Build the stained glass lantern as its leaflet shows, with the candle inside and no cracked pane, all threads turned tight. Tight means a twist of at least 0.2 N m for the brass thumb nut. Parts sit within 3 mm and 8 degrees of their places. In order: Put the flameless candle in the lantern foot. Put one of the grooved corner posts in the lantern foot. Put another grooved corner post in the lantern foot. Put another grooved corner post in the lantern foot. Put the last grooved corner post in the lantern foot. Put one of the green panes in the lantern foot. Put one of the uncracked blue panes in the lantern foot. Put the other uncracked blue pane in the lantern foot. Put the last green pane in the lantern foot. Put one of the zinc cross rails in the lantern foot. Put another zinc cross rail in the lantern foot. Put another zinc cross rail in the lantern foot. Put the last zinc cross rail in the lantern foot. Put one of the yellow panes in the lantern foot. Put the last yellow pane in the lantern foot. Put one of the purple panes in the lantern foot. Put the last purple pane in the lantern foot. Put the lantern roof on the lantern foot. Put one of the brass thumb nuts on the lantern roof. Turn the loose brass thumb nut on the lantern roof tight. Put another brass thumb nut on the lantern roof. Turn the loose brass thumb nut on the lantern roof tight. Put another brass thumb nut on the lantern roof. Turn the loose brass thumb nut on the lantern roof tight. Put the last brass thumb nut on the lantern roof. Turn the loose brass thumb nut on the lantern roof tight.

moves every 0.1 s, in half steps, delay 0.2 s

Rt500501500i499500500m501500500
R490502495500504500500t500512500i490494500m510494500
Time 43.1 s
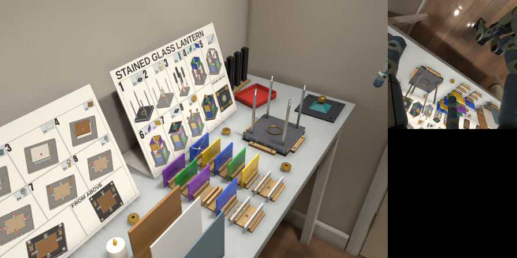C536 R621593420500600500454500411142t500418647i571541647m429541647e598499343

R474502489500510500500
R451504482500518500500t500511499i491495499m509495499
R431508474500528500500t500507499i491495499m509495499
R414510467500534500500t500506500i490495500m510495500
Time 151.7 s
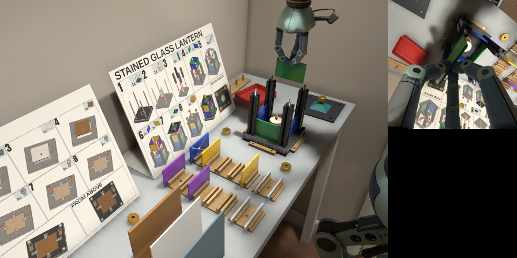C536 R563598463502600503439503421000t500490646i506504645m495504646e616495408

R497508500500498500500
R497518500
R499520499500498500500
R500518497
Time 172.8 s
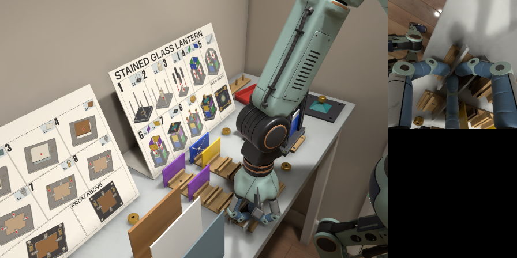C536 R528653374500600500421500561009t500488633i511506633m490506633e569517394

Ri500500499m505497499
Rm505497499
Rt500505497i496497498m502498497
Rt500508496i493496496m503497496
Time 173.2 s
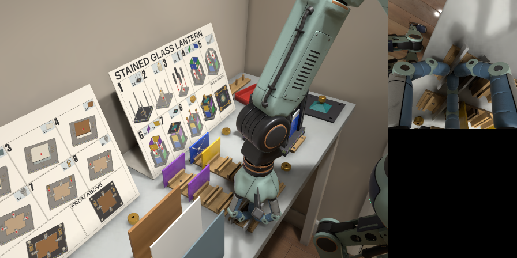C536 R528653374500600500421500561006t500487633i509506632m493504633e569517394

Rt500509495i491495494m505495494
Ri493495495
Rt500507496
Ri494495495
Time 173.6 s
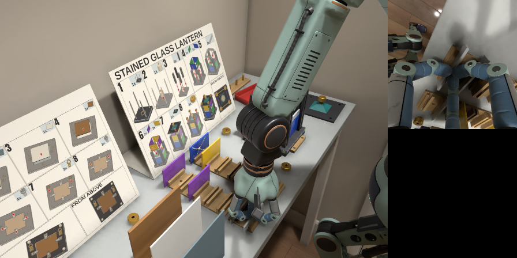C536 R528653374500600500421500561002t500489632i506505631m494505632e569517394

hold
Rm507495494
R500498500
R500484500
R500470500
R503462506499496499500
R505462514499490499500
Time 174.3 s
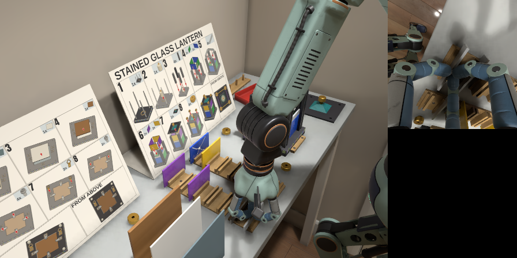C536 R527652374500600500421499561002t500489633i506505631m494505632e570516394

R510462534500478500500
R514464555499464501500
R521460570499454501500
R524454581500448500500
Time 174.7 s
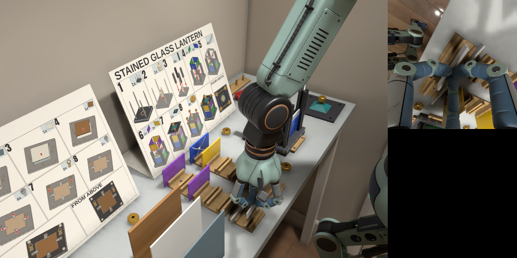C536 R529643378500600500416500554002t500489633i506505631m494505632e576511397

R524452583500446500500
R523452585501444501500
R524452583501444501500
R524450586501442501500
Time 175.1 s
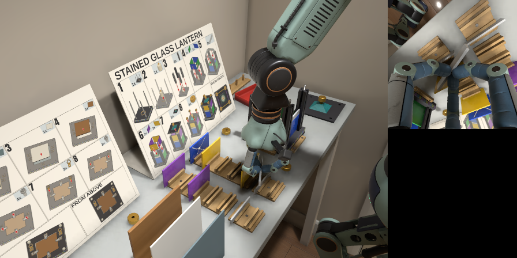C536 R533634395499600498402499518002t500489633i506505631m494505632e588504406

R525450588501442501500
R525452588501444501500
R524452586501444501500
R523452585501444501500
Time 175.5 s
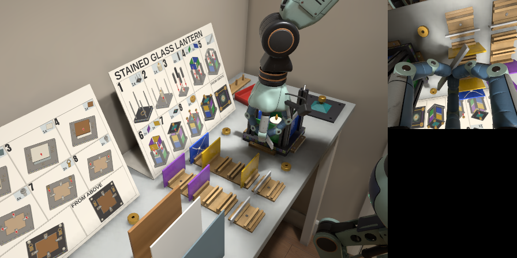C536 R539623413497600497403497476002t500489633i506505631m494505632e601499410

R524454583501446501500
R522458578501450501500
R517468560503460500500
R510480544503472500500
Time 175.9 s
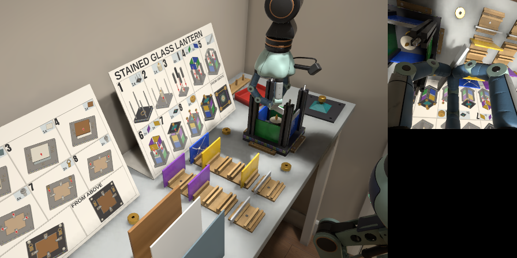C536 R544613432496600495421494439002t500489633i506505631m494505632e610496411

R507498529503482500500
R505514514500490500500
R501512504
R499504501
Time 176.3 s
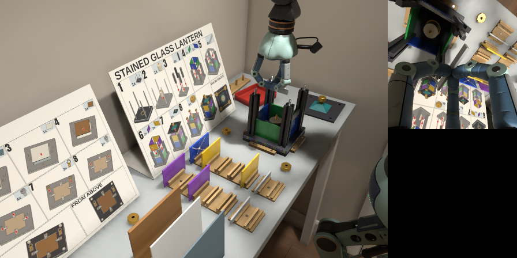C536 R547608442496600496438494422002t500489633i506505631m494505632e611496411

hold
hold
R500512500
R501524499500498500500
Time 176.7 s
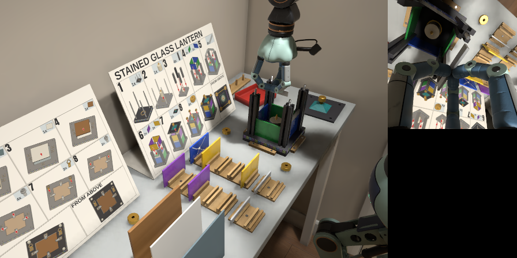C536 R547610443497600495439494421002t500489633i506505631m494505632e610496412

R501526499
R500524500
R500520500
R500514500
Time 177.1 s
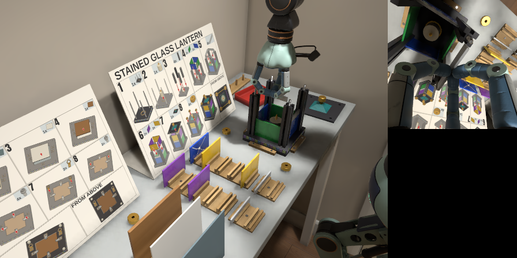C536 R547615443497600495440494420002t500489633i506505631m494505632e608497413

R501508499
hold
hold
hold
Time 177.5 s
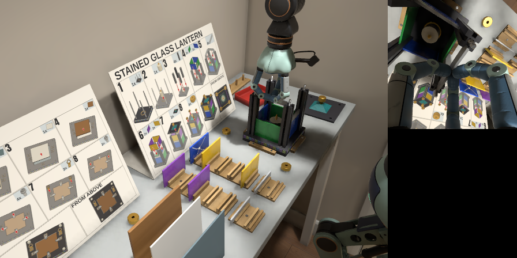C536 R547618442497600495440494420002t500489633i506505631m494505632e606498414

R500514500
R500530500
R500546500
R499554501
R497552500
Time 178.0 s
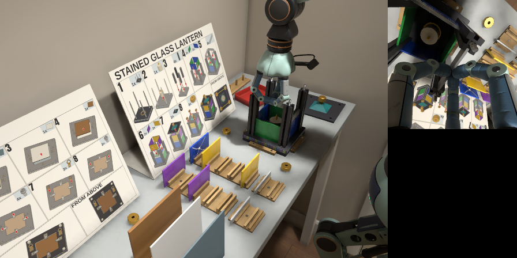C536 R547621442497600495440494420002t500489633i506505631m494505632e604499415

R500546500
R501534499
R501522499
R500510500
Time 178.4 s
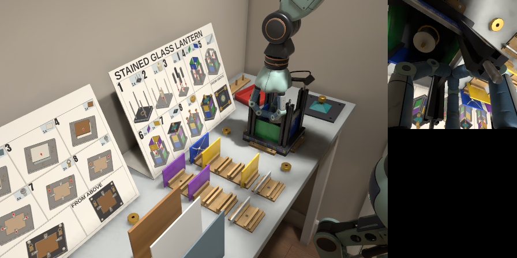C536 R547632443497600495440494420002t500489633i506505631m494505632e597502419

hold
hold
Rt500503498i497497498m503497497
Rt500500499i499500500m501500500
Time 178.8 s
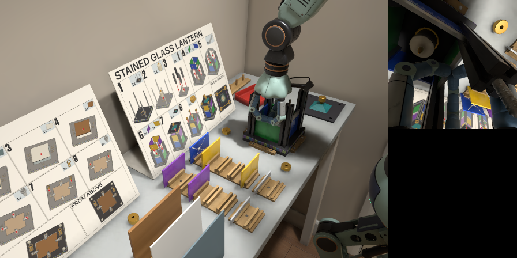C536 R547635442497600495440494420002t500489633i506505631m494505632e595503420

Rt500498500i502501500m498501500
Rt500496500i504502500m496502500
Rt500495500i505502500m494503500
Rt500495500i505502501m494502500
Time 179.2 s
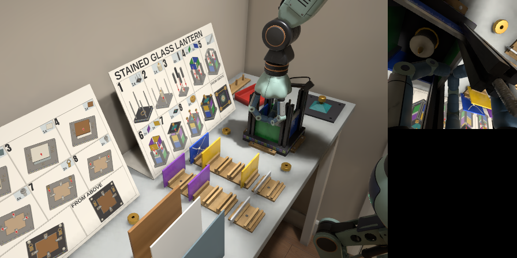C536 R547635442497600495440494420005t500488633i507506632m493506633e595503420

Rt500498500i504501501
hold
Rt500501500
hold
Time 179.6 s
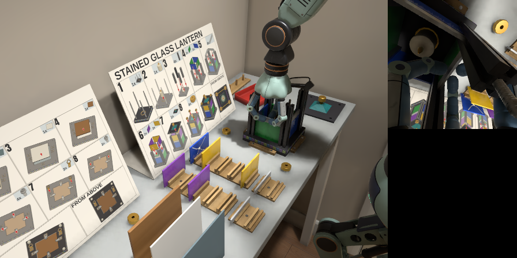C536 R547635442497600495440494420016t500483633i513508632m487508632e595503420

Ri501500500
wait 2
R500482500
R500460500
R500436500
R500420500
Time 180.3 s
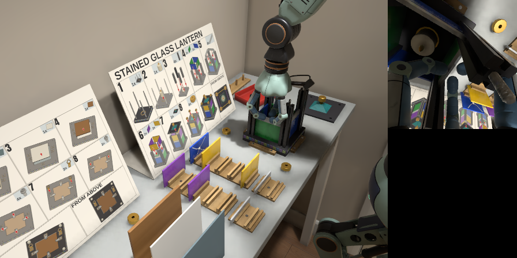C536 R547632443497600495440494420016t500484633i514508632m487508632e596503420

R500420500
R499428499
R497450494499502499500
R493474490499508499500
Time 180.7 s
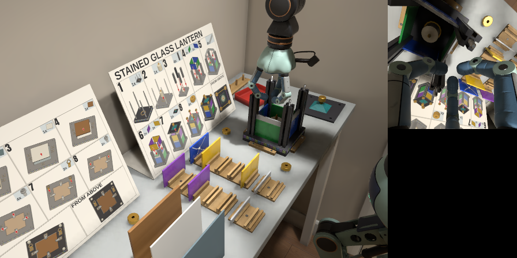C536 R547616442496600495440494420016t500484633i514508632m487508632e606498414

R489500475500518497500
R482520457500526497500
R475534434500538497500
R470542419500548497500
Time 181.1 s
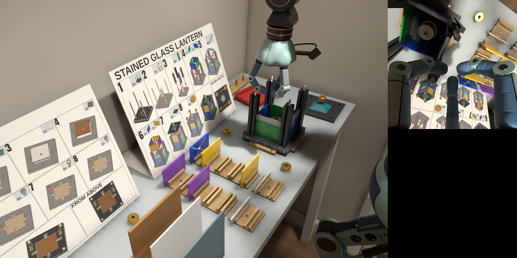C536 R545612438497600496432495427016t500484633i514508632m487508632e610496411

R466544412501554499500
R465546410500556500500
R466548409499556499500
R465548408499556499500
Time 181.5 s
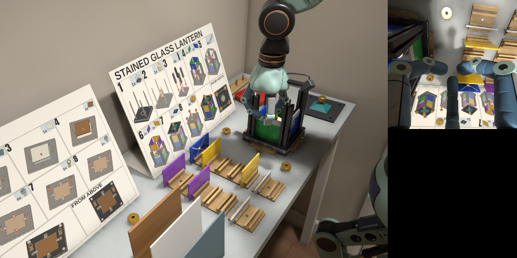C536 R539621420498600498410498456016t500484633i514508632m487508632e603498411

R464546409500556500500
R465546410500556500500
R465550410499558499500
R463552415500560500500
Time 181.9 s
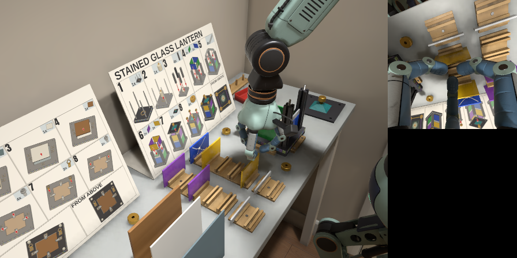C536 R531631400499600500400499498016t500484633i514508632m487508632e590503408

R465554429500562500500
R467552443499562501500
R476540465499550501500
R484530479499534501500
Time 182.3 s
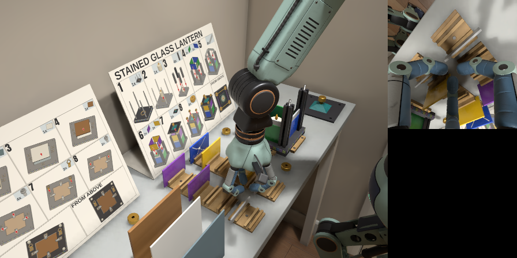C536 R524642383501600501409500542016t500484633i514508632m487508632e576511400

R490516492499518501500
hold
hold
hold
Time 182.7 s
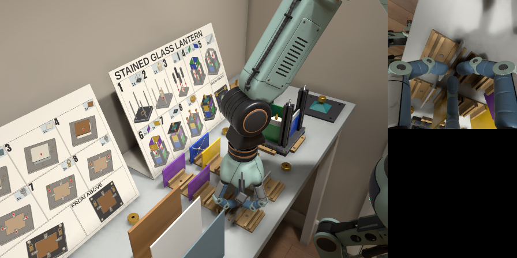C536 R520648379500600500421500561016t500484633i514508632m487508632e570516397

R500510500
R501522501
R501524501
R501522499
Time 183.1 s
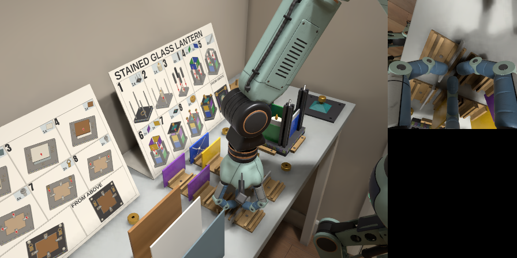C536 R520649379500600500421500561016t500484633i514508632m487508632e569517397

R501514499
hold
hold
Rt500505500i496498500m504497500
